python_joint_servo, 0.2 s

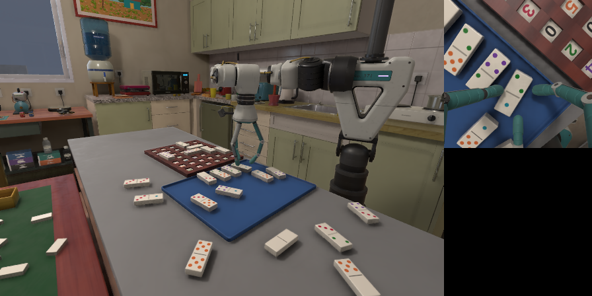R joints 75 88 -71 128 -92 90 44, 347 -341 40, 0 -1 -100, -100 7 0, 48, tips 0 -30 199, 26 15 199, -26 15 199. Torso joints 278. Base. Camera 1035 11 330, -80 -52 -30, -55 84 2
arm.servo_j([1.305, 1.536, -1.235, 2.230, -1.608, 1.566, 0.760])
arm.gripper.move(0.048)
arm.move_thumb(0.000, -0.030, 0.199)
arm.move_index(0.026, 0.015, 0.199)
arm.move_middle(-0.026, 0.015, 0.199)
torso.move(0.278)
base.move(0.000, 0.000, 0.000)

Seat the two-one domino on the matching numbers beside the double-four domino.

arm.servo_j([1.286, 1.531, -1.250, 2.224, -1.630, 1.540, 0.761])
arm.move_thumb(0.000, -0.031, 0.199)
